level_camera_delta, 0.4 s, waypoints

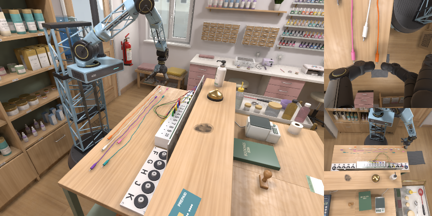R 5 631 1472, -5 100 2, -93 -6 36, 14, tips 0 -20 158, 30 124 158, 0 17 160, -30 124 157. Camera 682, 2 52 85, 100 -4 0

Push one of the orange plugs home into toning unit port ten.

R495546493500501500499t500501500i500502499m500499500r500501499
